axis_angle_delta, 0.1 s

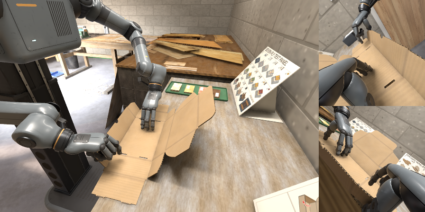R 382 -174 37, 33 14 -93, 87 34 36, 29, tips 16 15 124, 26 78 125, 6 44 75, -13 40 67. L 435 81 17, 2 -3 -100, -3 100 -3, 96, tips 17 10 121, 29 -106 123, 6 -107 124, -18 -107 121. Base. Camera 633 -460 454, -22 82 -53, 96 26 0

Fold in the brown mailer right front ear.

right position: 2.5 1.4 1.5; rotation: -0.25 0.42 0.87 5.9; gripper: 2.9; thumb: 0.0 0.0 0.0; index: 0.0 -0.1 0.0; middle: 0.0 0.0 -0.1; ring: 0.0 0.0 0.0
left position: -0.2 0.3 -0.8; rotation: 0.70 0.58 -0.41 0.9; gripper: 8.5; thumb: -0.2 -0.3 0.1; index: 0.0 0.0 0.0; middle: 0.0 0.5 0.1
base: 0.0 0.0 0.0
